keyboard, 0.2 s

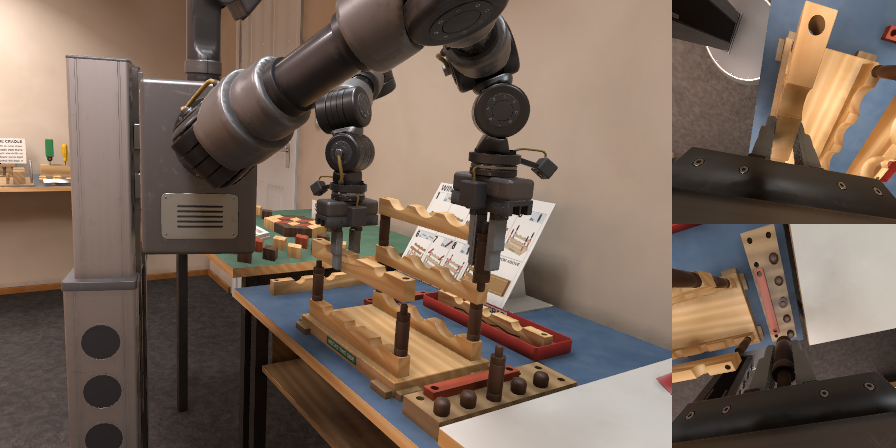R 222 187 764, 0 100 0, 49 0 -87, 22. L 30 268 1019, 0 100 0, 87 0 50, 24. Base. Camera 439, 1 19 98, 100 -5 0

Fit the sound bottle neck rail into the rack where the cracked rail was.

R> x22 L> f7 s1 x24
